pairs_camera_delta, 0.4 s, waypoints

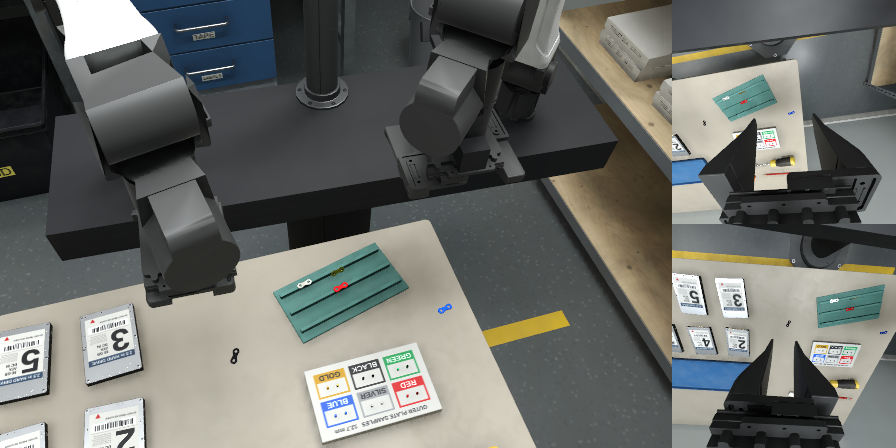R -154 28 638, -3 58 81, 97 -18 16, 28. L 117 -73 716, 0 61 79, 98 -17 13, 75. Camera 726, 1 -60 -80

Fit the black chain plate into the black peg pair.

R: position x=+7 y=+80 z=+92 rotation rx=-0.1 ry=+9.0 rz=+12.4 grip=-11 | L: position x=+135 y=+5 z=-17 rotation rx=-0.6 ry=-16.6 rz=-21.8
